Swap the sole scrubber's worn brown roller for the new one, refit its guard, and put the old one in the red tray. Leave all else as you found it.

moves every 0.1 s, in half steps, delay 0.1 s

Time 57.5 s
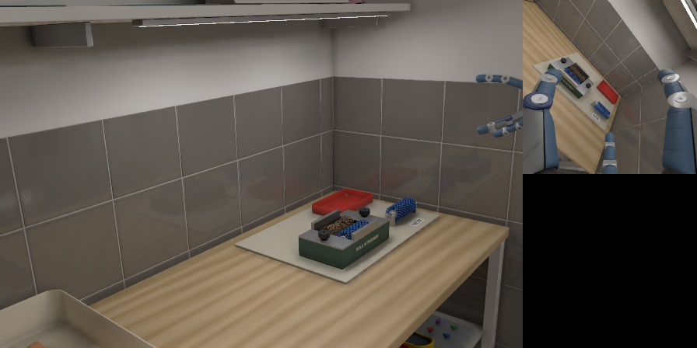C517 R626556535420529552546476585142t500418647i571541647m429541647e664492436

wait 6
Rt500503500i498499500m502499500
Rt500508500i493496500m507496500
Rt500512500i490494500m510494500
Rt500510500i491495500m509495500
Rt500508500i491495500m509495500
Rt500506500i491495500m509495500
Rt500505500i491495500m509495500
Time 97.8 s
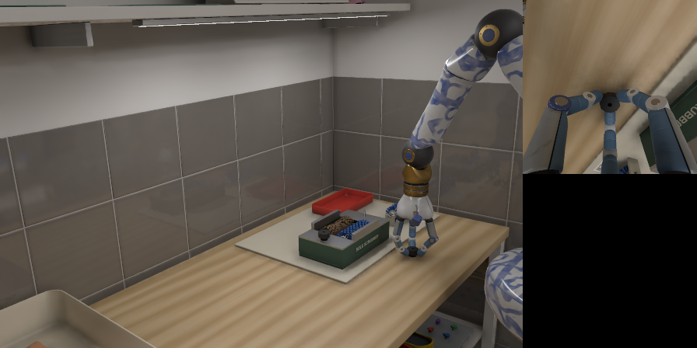C517 R592643547500600500427501569028t500478646i519510645m481511646e619512513

Rt500497500i502502500m498501500
Rt500494500i506504500m494503500
R500494500t500494501i506504501
R500474500t500495501m495503501
R500452500500504500500i503502501
R502430500500530502500
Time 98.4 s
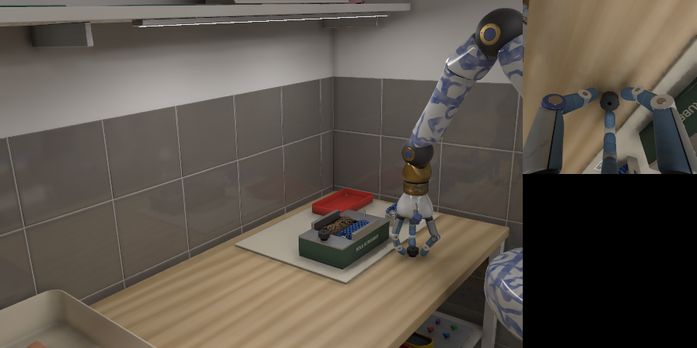C517 R591641547500600499427501569041t500472646i524514646m475514646e620511511

R498416499500562500500
R487410497500588500500
R470418497498602500500
R446440497498608500500
R422464494498610500500
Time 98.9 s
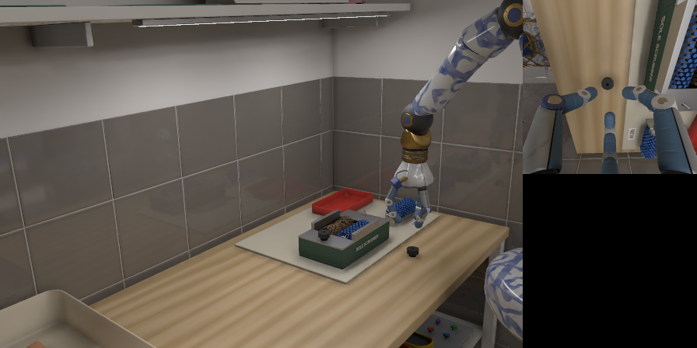C517 R587618546500600500489500599044t500471646i526515646m474515647e622502496

R409486491498610500500
R407496492500610500500
R407500492500608500500
R407500492500608502500
R407500492500610502500e441536488
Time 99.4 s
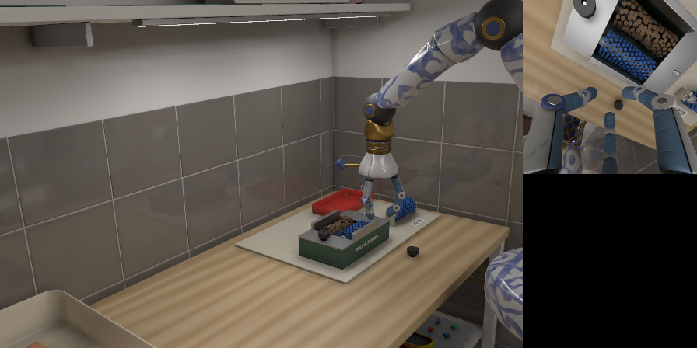C517 R563615544501600499579500562044t500471646i526515646m474515647e606509492

R409502491500610502500
R411502491500606502500
R418500491500598502500
R435500493500580502500
R453500495500558502500
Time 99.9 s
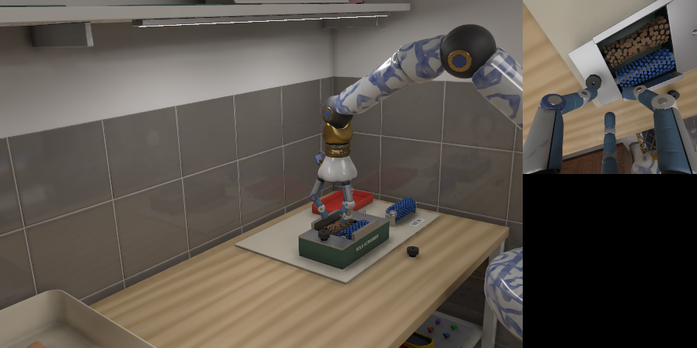C517 R541615542501600500597499478044t500471646i526515646m474515647e593519489

R475500498500530502500
hold
hold
R502498501500500500500
hold
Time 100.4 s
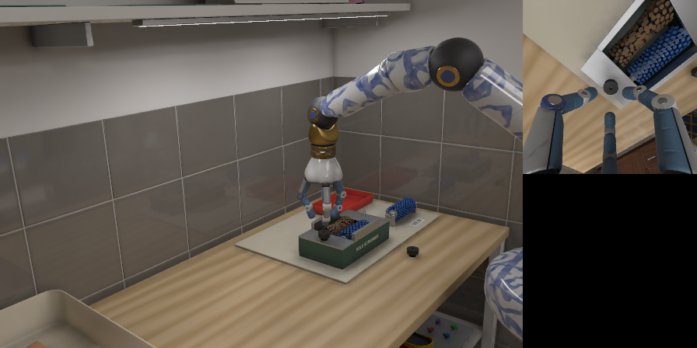C517 R535615542500600500588500452044t500471646i526515646m474515647e589523488

hold
R502520500500508500500
R502540501498516500500
R502546501498520500500
R502542501500518502500
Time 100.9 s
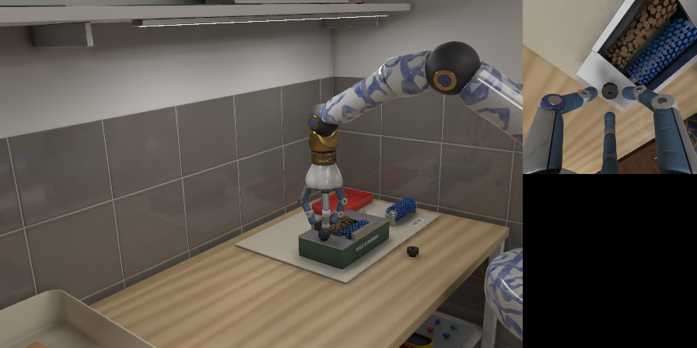C517 R535621542500600499584499446044t500471646i526515646m474515647e587525489

R502532500502512501500
R502518500
R502508501
hold
R500500500
